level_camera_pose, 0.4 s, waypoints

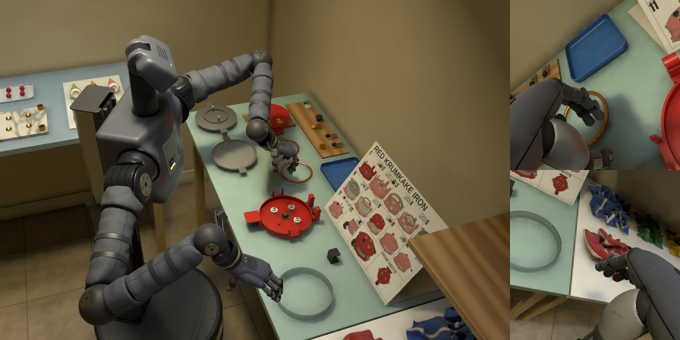R 37 1082 787, 0 100 0, 100 0 -1, 96, tips 15 -12 123, 21 106 124, 4 106 125, -13 107 122, -28 104 102. L 147 1209 1380, 0 100 0, -92 0 -39, 34, tips 15 -22 125, 24 -71 125, 7 -72 125, -10 -40 66, -21 -39 59. Base. Camera 1295, 2 66 75, 100 -4 0
R509771447500600500600500499096t500500500i500500500m500500500r500500500l500500500 L537802595500600500408500461034t500500500i500500500m500500500r500500500l500500500 B500500500

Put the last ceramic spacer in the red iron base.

L547803636500600500411500455034l500500499
